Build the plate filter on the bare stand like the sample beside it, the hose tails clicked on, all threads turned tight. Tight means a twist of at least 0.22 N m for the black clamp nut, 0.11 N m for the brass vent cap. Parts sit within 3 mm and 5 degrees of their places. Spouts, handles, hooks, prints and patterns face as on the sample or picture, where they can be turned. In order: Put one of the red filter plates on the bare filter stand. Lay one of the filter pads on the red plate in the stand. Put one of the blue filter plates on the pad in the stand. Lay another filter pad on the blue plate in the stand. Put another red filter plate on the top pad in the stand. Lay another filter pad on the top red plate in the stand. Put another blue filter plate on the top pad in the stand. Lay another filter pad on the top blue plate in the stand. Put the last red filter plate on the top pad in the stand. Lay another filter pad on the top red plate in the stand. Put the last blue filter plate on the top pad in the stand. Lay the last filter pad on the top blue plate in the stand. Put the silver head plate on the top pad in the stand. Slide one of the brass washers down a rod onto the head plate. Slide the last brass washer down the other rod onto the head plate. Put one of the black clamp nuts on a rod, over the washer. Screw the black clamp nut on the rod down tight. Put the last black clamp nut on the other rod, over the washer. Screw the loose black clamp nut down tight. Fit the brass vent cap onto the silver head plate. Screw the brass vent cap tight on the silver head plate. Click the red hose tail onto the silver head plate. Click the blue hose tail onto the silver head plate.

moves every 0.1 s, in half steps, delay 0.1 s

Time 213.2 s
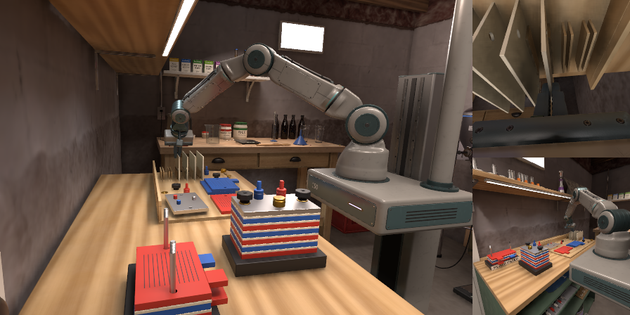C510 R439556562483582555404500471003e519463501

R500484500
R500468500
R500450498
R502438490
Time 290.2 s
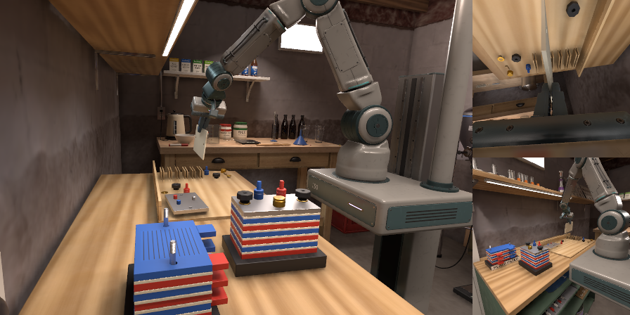C510 R470523517470577556407488466003e555424468

R514488370502498517500
R515490368500498518500
R513492367499498520500
R512496369499498522500
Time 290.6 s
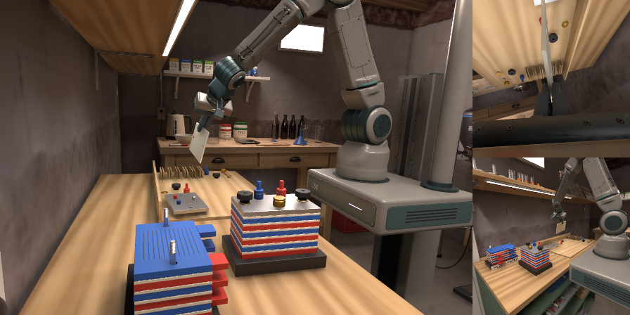C510 R473520490459572556410477464003e564421460

R511498367498498524500
R511500367496498526500
R513502367495498528500
R512504369493496527500
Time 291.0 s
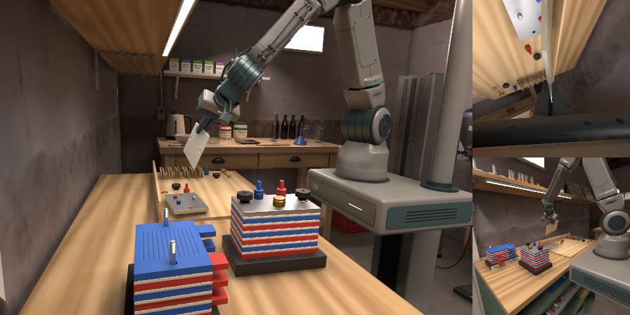C510 R475520463446565554416461463003e567422452

R511506367493496529500
R510508369490498531500
R511510367487498534500
R511512367485498535500
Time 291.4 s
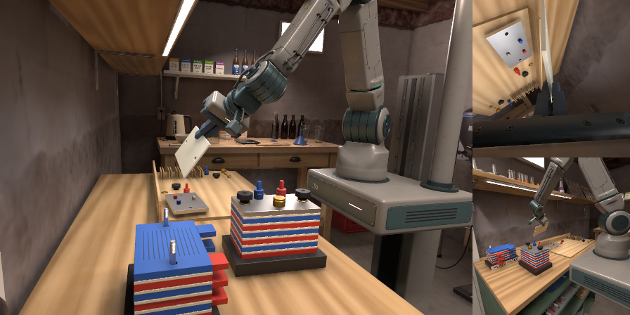C510 R478521435433555550427443464003e568425440

R511514367485498535500
R510516369483498535500
R510520369481498536500
R512522369478496538500
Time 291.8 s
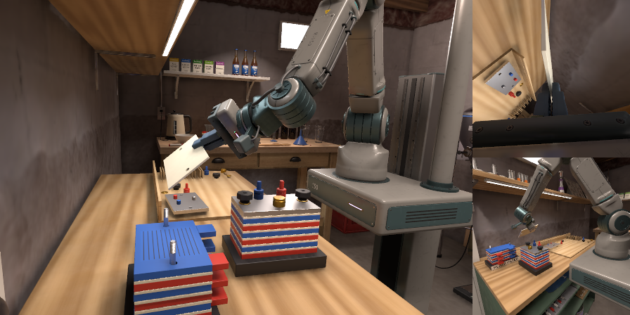C510 R480523408420541544444423470003e567433424

R512524369478496540500
R512528371476496539500
R512532379476496539500
R511536389477494535500
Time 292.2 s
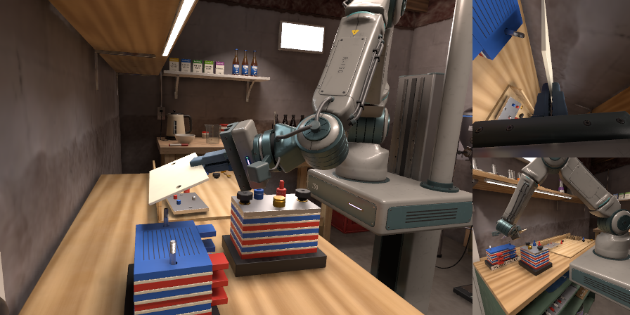C510 R483528381410524537468407483003e569448406

R510540412481494528500
R507542440487496519500
R501538469493498511500
R500530490
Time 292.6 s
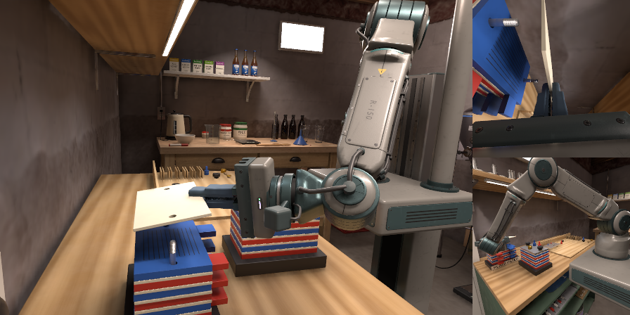C510 R485537361405509531489401496003e571467391

R500520498
hold
hold
hold
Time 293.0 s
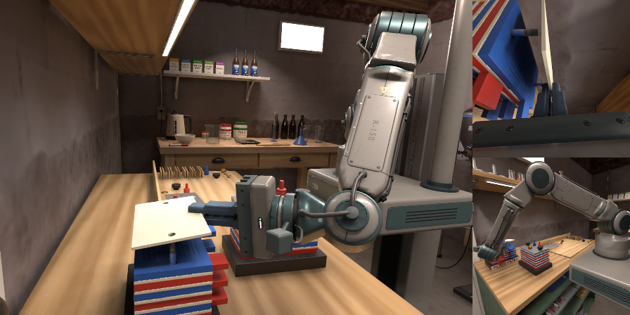C510 R485541361405508531490401497003e571469390

hold
hold
R500504502500500502500
R500508502
R500512502
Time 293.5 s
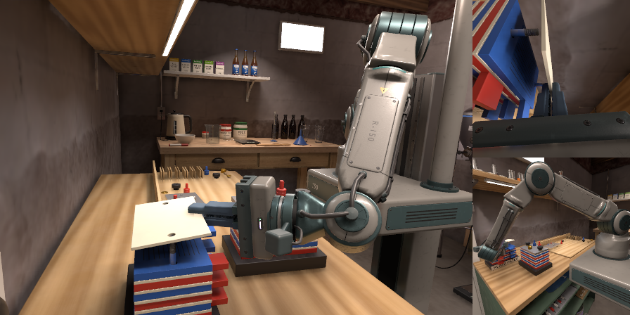C510 R485541361405508531491400497003e571469390

R500514500
R500518502499500498500
R500522500501500496500
R498520500502500492500
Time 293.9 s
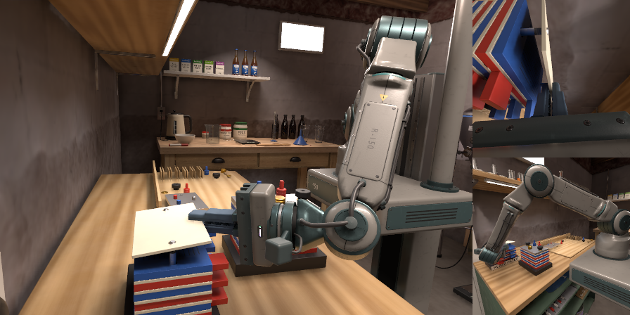C510 R485545361405509531490401497003e571472389

R498516500502500492500
R498508501501500494500
hold
hold
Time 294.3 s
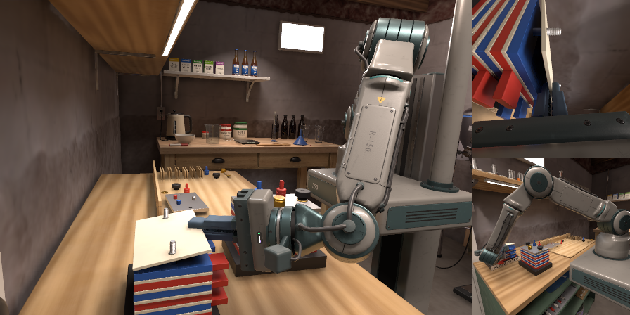C510 R485547361406512531486401496003e570472389

hold
R502500500500500500510
R504498499
R509498498
R511498497
